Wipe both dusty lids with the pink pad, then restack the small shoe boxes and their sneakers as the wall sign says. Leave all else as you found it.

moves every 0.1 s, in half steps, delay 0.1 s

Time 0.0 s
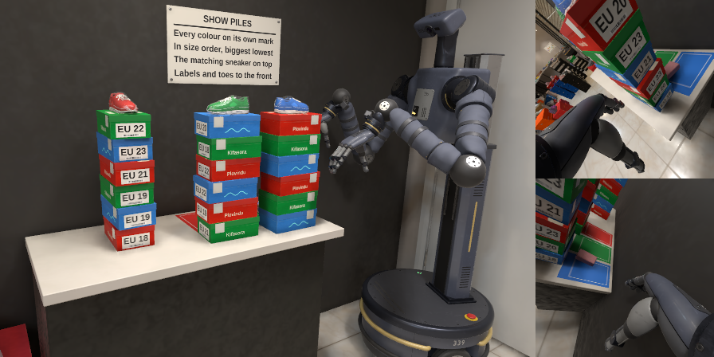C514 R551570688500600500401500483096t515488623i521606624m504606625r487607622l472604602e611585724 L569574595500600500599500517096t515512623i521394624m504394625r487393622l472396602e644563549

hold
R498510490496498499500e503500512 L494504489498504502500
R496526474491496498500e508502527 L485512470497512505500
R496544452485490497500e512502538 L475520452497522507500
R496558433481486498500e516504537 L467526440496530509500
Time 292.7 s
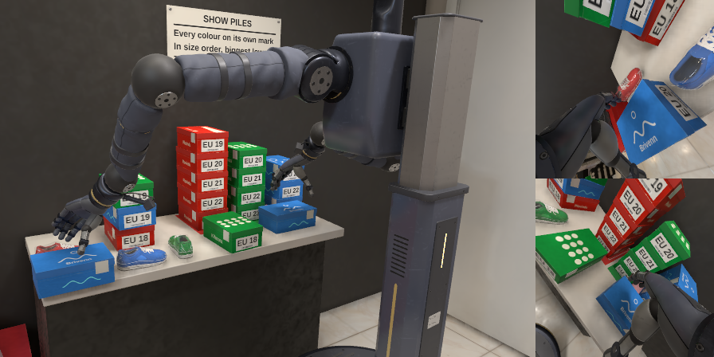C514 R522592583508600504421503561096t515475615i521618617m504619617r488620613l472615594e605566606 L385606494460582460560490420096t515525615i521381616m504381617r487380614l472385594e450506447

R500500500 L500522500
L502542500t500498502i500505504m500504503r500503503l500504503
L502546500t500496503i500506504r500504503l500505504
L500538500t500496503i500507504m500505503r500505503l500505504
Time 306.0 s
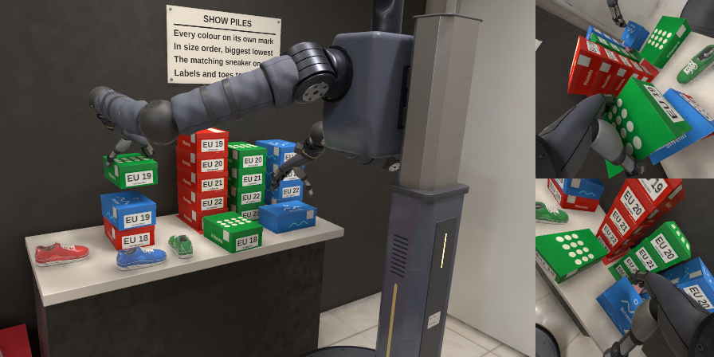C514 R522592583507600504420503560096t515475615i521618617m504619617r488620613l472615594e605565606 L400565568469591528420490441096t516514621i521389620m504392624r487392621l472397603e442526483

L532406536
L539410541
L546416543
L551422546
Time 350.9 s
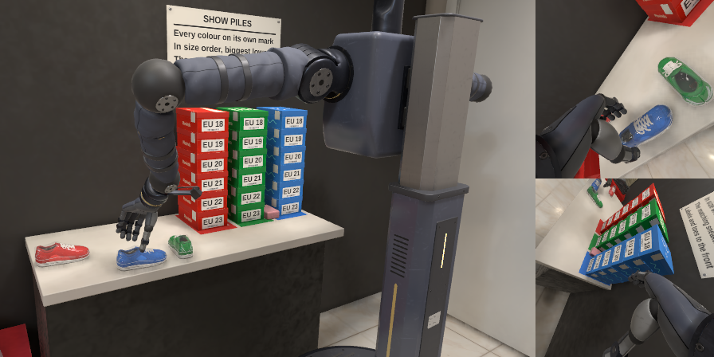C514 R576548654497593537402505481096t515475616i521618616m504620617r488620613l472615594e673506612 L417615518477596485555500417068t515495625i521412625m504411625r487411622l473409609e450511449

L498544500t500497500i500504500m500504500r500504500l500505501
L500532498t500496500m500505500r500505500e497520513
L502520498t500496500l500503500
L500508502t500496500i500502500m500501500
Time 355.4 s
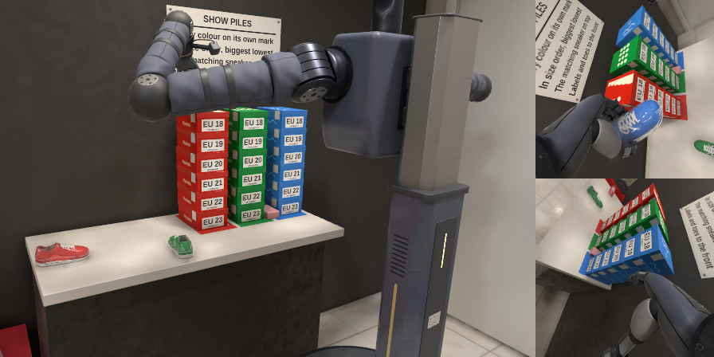C514 R576548655497593537402505481096t515475616i521618616m504620617r488620613l472615594e673506612 L443518571474596509466500406043t515483625i521425626m504426625r487429621l473428609e440516480

L564466580500524500500
L567474582500524500500
L567482582500522500500
L567486584502520500500
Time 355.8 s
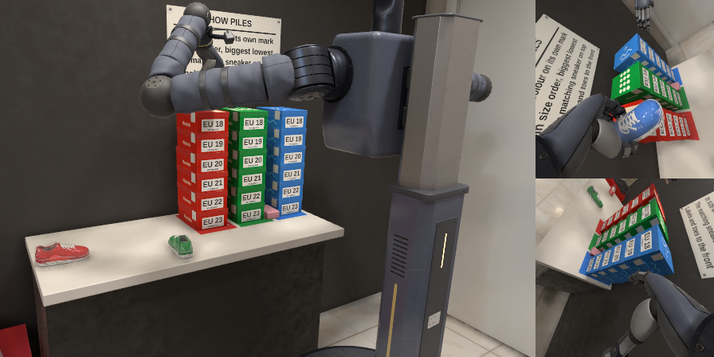C514 R576548655497593537402505481096t515475616i521618616m504620617r488620613l472615594e673506612 L458512589476596513449499414043t515483625i521425626m504426625r487429621l473428609e440515505

L567490584502520500500
L569494583502520500500
L569500583502518500500
L569502583500518500500
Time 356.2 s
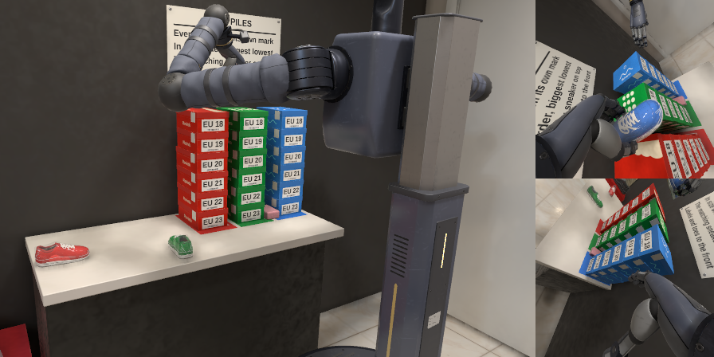C514 R576548655497593537402505481096t515475616i521618616m504620617r488620613l472615594e673506612 L473511609478596517437500422043t515483625i521425626m504426625r487429621l473428609e446514526

L569504581500518500500
L569506581502518500500
L571510581502516500500
L571512581502516500500
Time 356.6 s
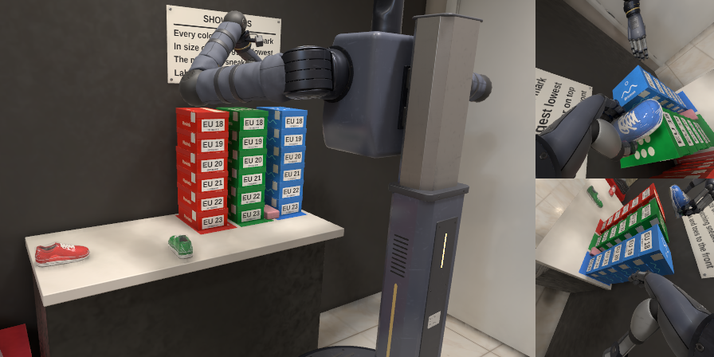C514 R576548655497593537402505481096t515475616i521618616m504620617r488620613l472615594e673506612 L489513627481596520427500432043t515483625i521425626m504426625r487429621l473428609e456511543

L569514583502516500500t498485497r501502500
L569516581502516500500
L568520579502514500500
L563524576502514500500e566478551
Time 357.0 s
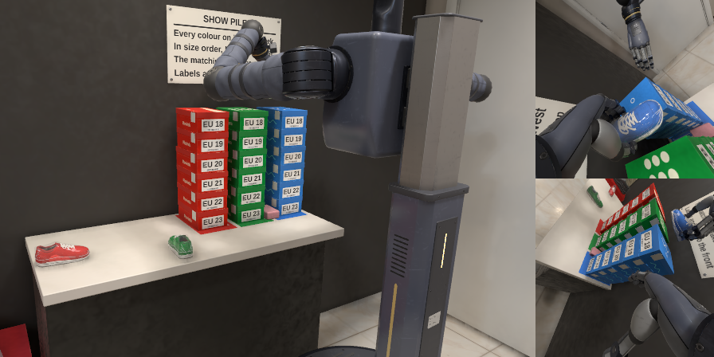C514 R576548655497593537402505481096t515475616i521618616m504620617r488620613l472615594e672506612 L507518648484596522418500442043t514483624i521425626m504426625r488428622l473428609e471508558

L549524559502510500500t501485498r500503499e548476535
L533522540502506500500e534482523
L514514519e517494511
L503504503e500496502
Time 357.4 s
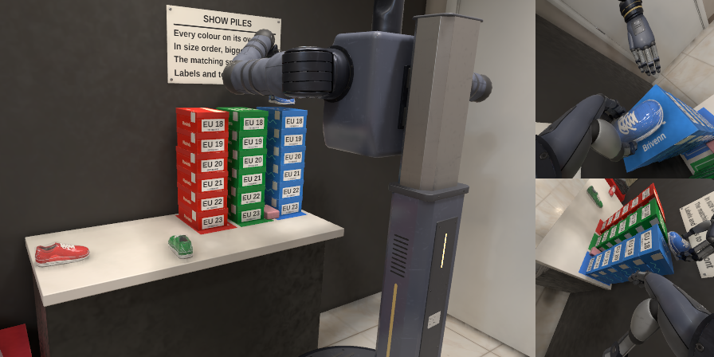C514 R576548655497593537402505481096t515475616i521618616m504620617r488620613l472615594e673506612 L513521656485596523416500446043t515483624i521425626m504426625r488429621l473428609e480504564

Le498502500
hold
hold
L500508500
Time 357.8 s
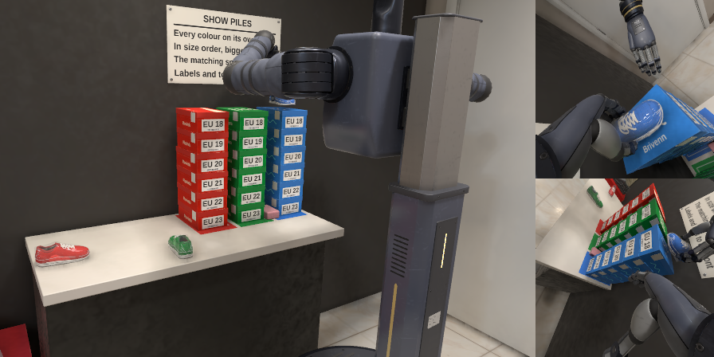C514 R576548655497593537402505481096t515475616i521618616m504620617r488620613l472615594e673506612 L513522656485596523416500446043t515483624i521425626m504426625r488429621l473428609e479504564

L500516498t500489499i500506499m500503500r500502500e491500496
L500516498t500496500i500502500m500501500r500501500e489496494
L498508498500500500500t500501500i500499500m500499500r500499500l500499500e493496497
L500506500t500502500i500498500m500498500r500498500l500497500e495494497
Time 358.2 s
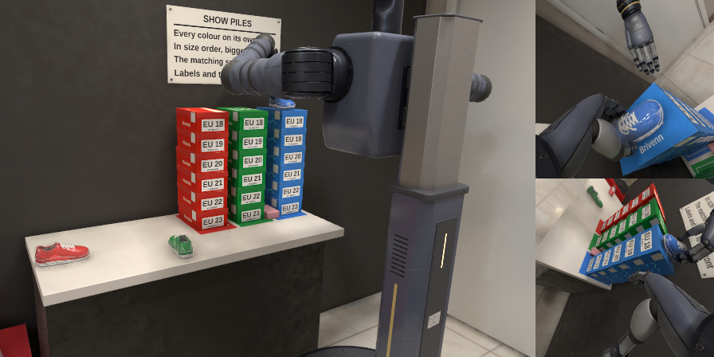C514 R576548655497593537402505481096t515475616i521618616m504620617r488620613l472615594e673507612 L513525655485596523416500446045t515485625i521425626m504425625r488428622l473428609e478504563

L500502500t500503500i500497500m500496500r500496500l500496500e496492499
Lt500504500i500496500m500495500r500495500l500495500e498496500
Lt500510500i500488500m500488500r500486500l500484500
L500500500t500508500i500490500r500487500
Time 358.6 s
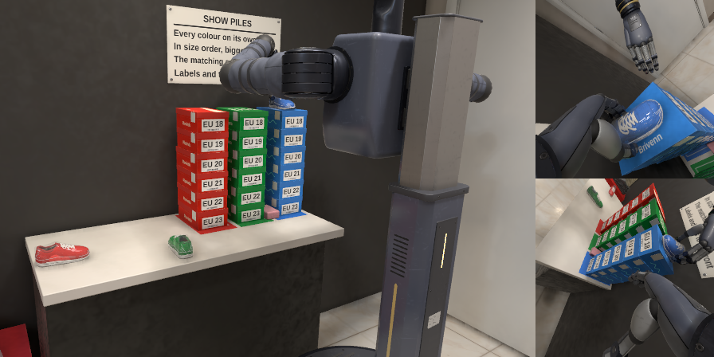C514 R576548655497593537402505481096t515475616i521618616m504620617r488620613l472615594e673506612 L513525656485596523416500446057t515490625i521419626m504419625r488421622l473419610e477503562

Ll500491499
L500496500l500498499
L500476498
L501450494500498500500r500499500
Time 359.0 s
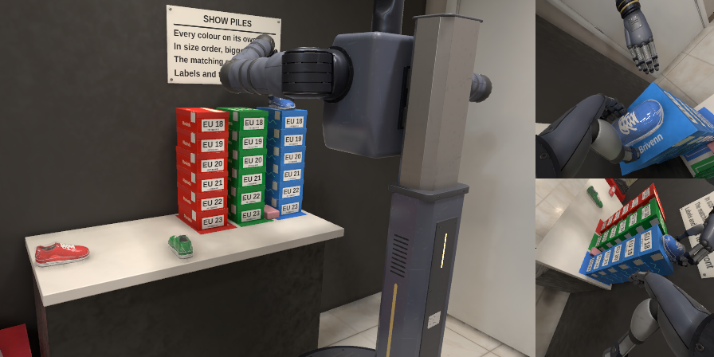C514 R576548655497593537402505481096t515475616i521618616m504620617r488620613l472615594e673506612 L513521655485596523416500445069t515495625i521412626m504412625r487412622l473412610e477502562

L504432483499488496500t500499500
L510426471501478494500
L508438459500472492500e466474477
L506456454502466489500
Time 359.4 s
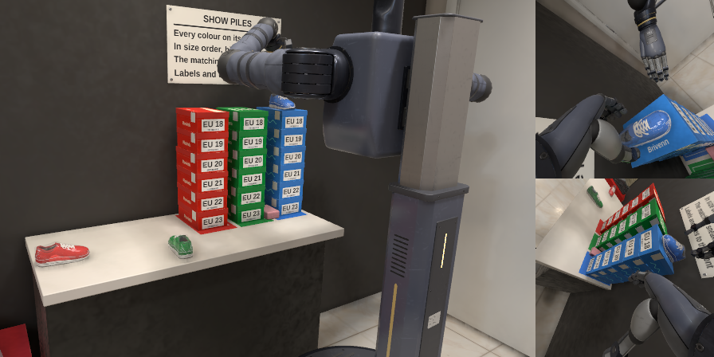C514 R576548655497593537402504481096t515475616i521618616m504620617r488620613l472615594e673506612 L514508650486597521425504434068t515495625i521412626m504412625r487411622l474413610e473496560

L501468449502464489500
L495476446500464490500
L483482442500464490500
L474488438500464490500
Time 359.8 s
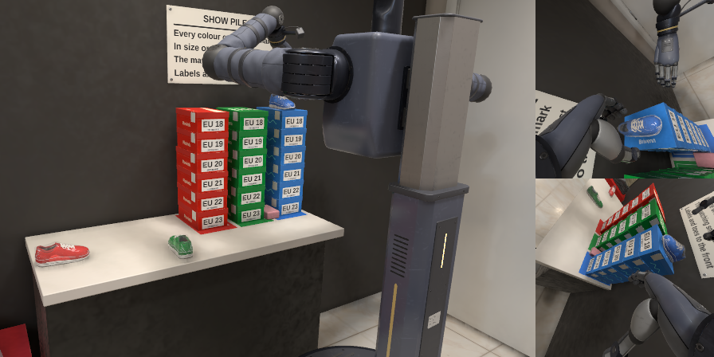C514 R576548655497593537402504481096t515475616i521618616m504620617r488620613l472615594e673506612 L513502638488597519447510416068t515495625i521412626m504412625r487411622l474413610e464495552

L464490436500464490500
L455492434498464490500
L446494430498464492500
L439496427498462492500
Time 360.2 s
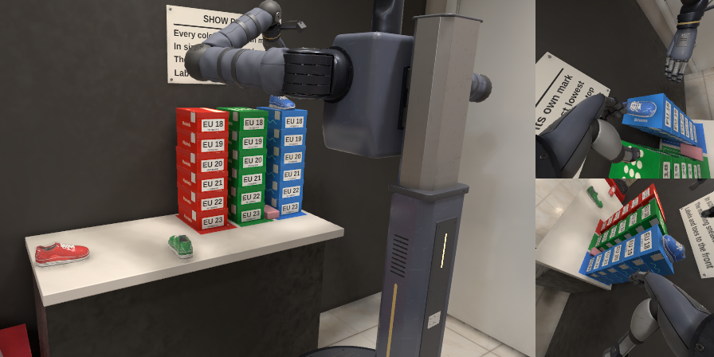C514 R576548655497593537402504481096t515475616i521618616m504620617r488620613l472615594e673506612 L502501620490598516477513404068t515495625i521412626m504412625r487411622l474413610e454495541

L431498425496464493500e454498430
L424500424496466493500e457498425
L422502425496466493500e461506422
L420508425496466493500e466506419
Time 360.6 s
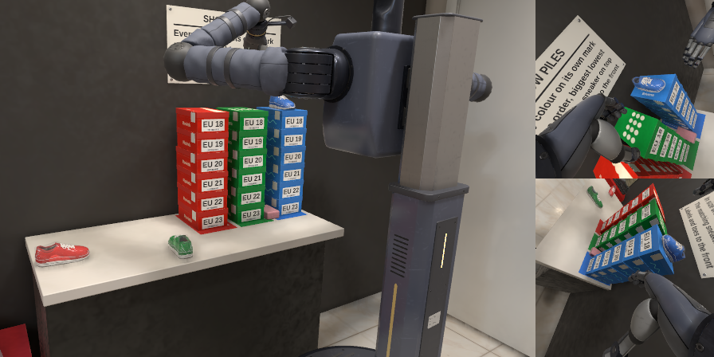C514 R576548654497593537402505481096t515475616i521618616m504620617r488620613l472615594e673506612 L487501605492599512501512401068t515495625i521412626m504412625r487411622l474413610e444496524

L421514429496466493500
L421518429496466493500
L424526430496464493500
L428532434497464495500
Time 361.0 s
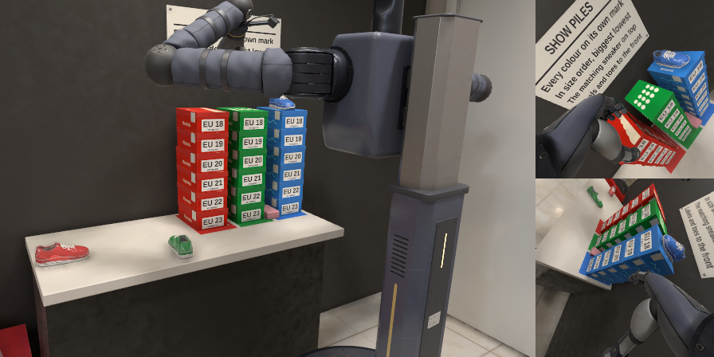C514 R576548655497593537402504481096t515475616i521618616m504620617r488620613l472615594e673506612 L470505589495600509528510405068t515495625i521412626m504412625r487411622l474413610e438500505

L433540437497464495500
L438544440497462495500
L445548444497462497500
L450554447499464496500
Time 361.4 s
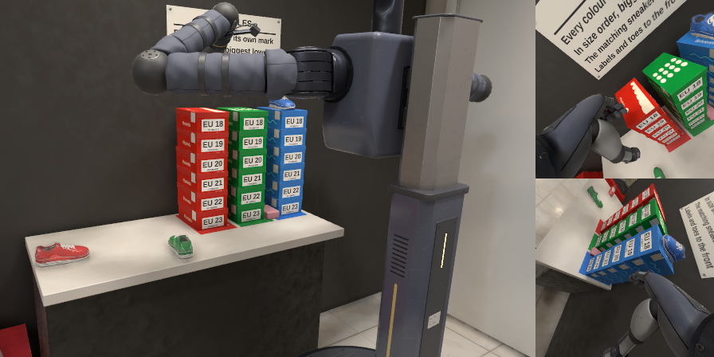C514 R576548654497593537402504481096t515475616i521618616m504620617r488620613l472615594e673506612 L456515575497600506555507417068t515495625i521412626m504412625r487411622l474413610e437504487

L455560450499464496500
L459562454499462496500
L464566457500462498500
L469570460498464498500
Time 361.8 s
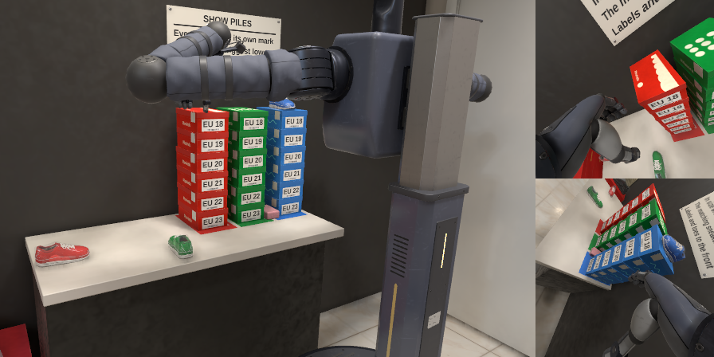C514 R576548654497593537402505481096t515475616i521618616m504620617r488620613l472615594e673506612 L447529565498600505577505436068t515495625i521412626m504412625r487411622l474413610e439507474

L474574463498464498500e509508467
L478576466500462498500e507506476
L481578467500462498500
L483580469498464498500
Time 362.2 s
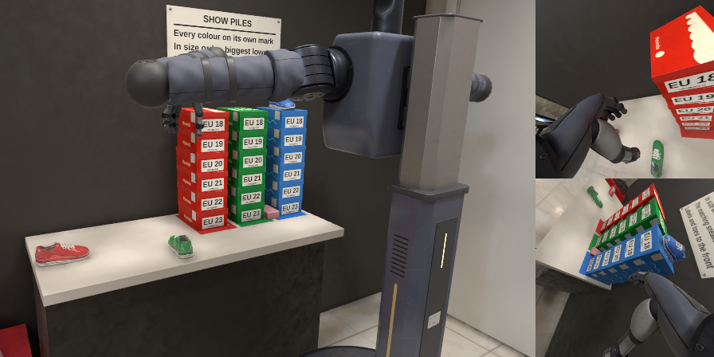C514 R576548654497593537402505481096t515475616i521618616m504620617r488620613l472615594e673507612 L441548556499600504593502464068t515495625i521412626m504412625r487411622l474413610e441509468

L488584472498464498500
L490586473500462498500
L493586475500462498500
L497588476498462500500
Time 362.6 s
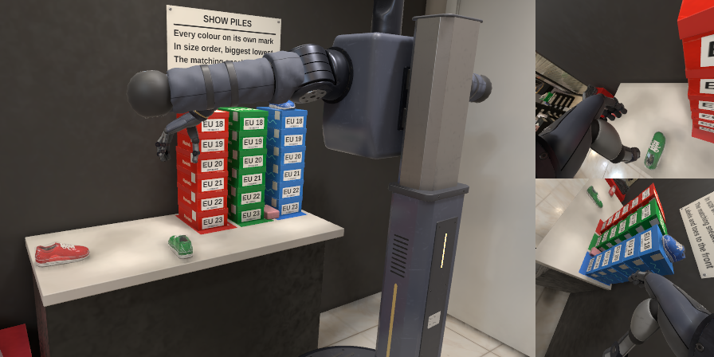C514 R576548654497593537402505481096t515475616i521618616m504620617r488620613l472615594e673507612 L439565551500600503599501488068t515495625i521412626m504412625r487411622l474413610e442515468

L499590478498462500500
L500592480498464498500
L502594481498464498500
L506594482498462500500e508544527
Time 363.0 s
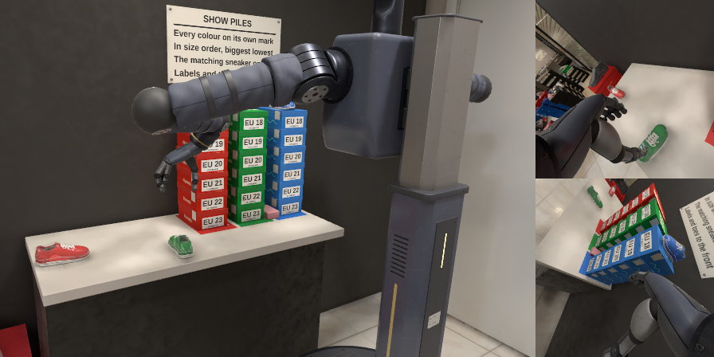C514 R576548654497593537402505481096t515475616i521618616m504620617r488620613l472615594e673507612 L439589545499600501598500521068t515495625i521412626m504412625r487411622l474413610e443524473

L509594484498462500500e511544530
L509592486500464498500e512544528
L508576488500472498500
L507552492500480500500
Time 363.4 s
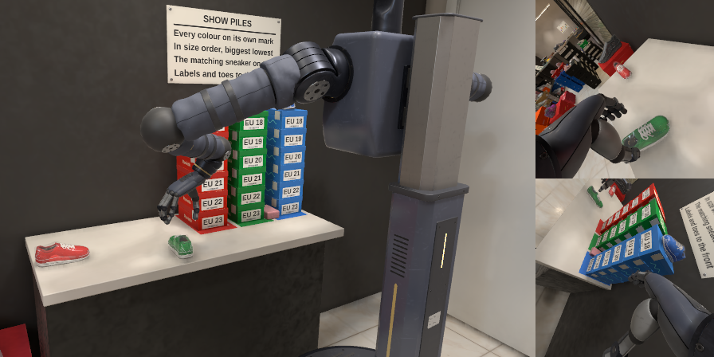C514 R576548655497593537402505481096t515475616i521618616m504620617r488620613l472615594e673506612 L441606543500600500591500542068t515495625i521412626m504412625r487411622l474413610e445534479

L503526497500490500500
L502508498
hold
hold
